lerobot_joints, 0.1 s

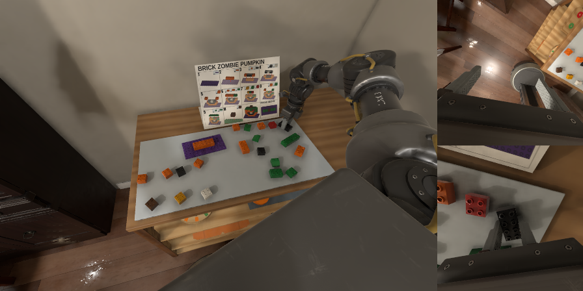R joints 91 60 -123 58 -63 17 -98, 493 -650 25, 0 0 -100, 17 -98 0, 31. L joints 146 39 -138 96 -81 39 131, 495 405 375, 0 0 -100, 0 -100 0, 110. Torso joints 686. Base. Head -30 50. Camera 117 -39 617, 56 -32 -77, -50 -87 0
{"right_j1.pos": 91.4, "right_j2.pos": 59.9, "right_j3.pos": -122.7, "right_j4.pos": 57.9, "right_j5.pos": -62.9, "right_j6.pos": 16.8, "right_j7.pos": -98.2, "right_grip.pos": 28, "left_j1.pos": 146.2, "left_j2.pos": 39.4, "left_j3.pos": -137.9, "left_j4.pos": 95.6, "left_j5.pos": -81.0, "left_j6.pos": 39.3, "left_j7.pos": 131.4, "left_grip.pos": 100, "t1.pos": 685.7, "forward.pos": 0.0, "left.pos": 0.0, "turn_left.pos": 0.0, "pan.pos": -30.0, "tilt.pos": 50.0}

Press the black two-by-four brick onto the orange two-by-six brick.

{"right_j1.pos": 93.3, "right_j2.pos": 60.5, "right_j3.pos": -122.7, "right_j4.pos": 58.8, "right_j5.pos": -64.5, "right_j6.pos": 16.4, "right_j7.pos": -98.4, "right_grip.pos": 0, "left_j1.pos": 146.3, "left_j2.pos": 39.4, "left_j3.pos": -137.9, "left_j4.pos": 95.7, "left_j5.pos": -81.0, "left_j6.pos": 39.3, "left_j7.pos": 131.4, "left_grip.pos": 100, "t1.pos": 685.8, "forward.pos": 0.0, "left.pos": 0.0, "turn_left.pos": 0.0, "pan.pos": -30.0, "tilt.pos": 50.0}
